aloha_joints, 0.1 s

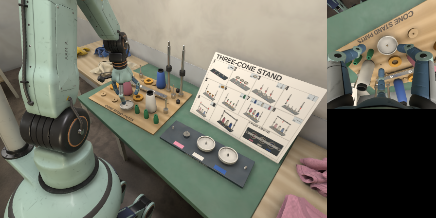R joints -20 9 128 -7 34 -6, 317 119 879, -1 -1 -100, 86 52 -1, 81, tips 0 -48 146, 42 24 146, -43 24 146. Torso joints 210. Base. Camera -157 -409 1397, 62 42 -66, 55 -84 -1
[-0.347, 0.149, 2.239, -0.121, 0.602, -0.100, 0.57, 0.000, -0.048, 0.146, 0.042, 0.024, 0.146, -0.043, 0.024, 0.146, 0.210, 0.000, 0.000, 0.000]

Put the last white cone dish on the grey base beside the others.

[-0.371, 0.241, 2.219, -0.139, 0.522, -0.047, 0.57, 0.000, -0.049, 0.146, 0.043, 0.025, 0.146, -0.042, 0.024, 0.146, 0.210, 0.000, 0.000, 0.000]
